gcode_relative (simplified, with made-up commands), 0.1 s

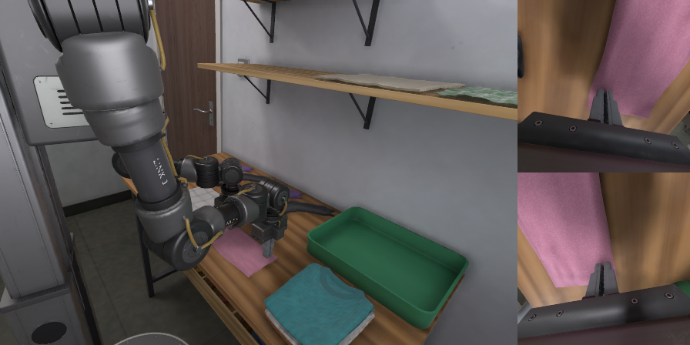R 435 -112 14, 0 0 -100, 96 27 -1, 4. L 393 67 14, 0 0 -100, -96 -27 0, 4. Base. Camera 57 -663 585, 47 78 -41, 87 -49 5

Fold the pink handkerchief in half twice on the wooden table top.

T1 G91 G1 X2.2 Y1.2 Z-0.1 A0.0 B0.0 C1.2 S7.0
T2 G91 G1 X-1.8 Y0.7 Z0.0 A0.0 B-0.1 C1.2 S7.0
